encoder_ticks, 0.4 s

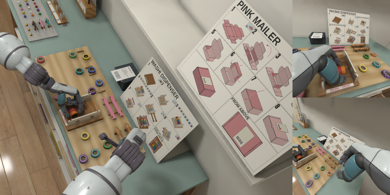R joints 110 68 -86 95 104 -53 5, 755 -346 294, -12 29 -95, 92 40 0, 26, tips 21 35 153, 30 81 155, 6 81 155. L joints 77 49 -81 112 28 -40 97, 681 26 56, 2 -60 -80, -100 -4 0, 23, tips 21 -29 153, 22 -88 155, 9 -56 79. Torso joints 475. Base. Camera 403 -839 1388, 39 48 -79, 88 -45 16
3304,2822,1068,3128,3237,1446,2100,26,21,35,153,30,81,155,6,81,155,2930,2603,1122,3325,2364,1596,3147,23,21,-29,153,22,-88,155,9,-56,79,475,0,0,2048

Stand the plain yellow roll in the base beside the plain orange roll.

3303,2822,1067,3127,3237,1447,2100,26,21,35,153,30,81,155,6,82,155,2992,2612,1107,3356,2423,1539,3114,30,21,-23,153,22,-93,155,9,-55,90,476,0,0,2048
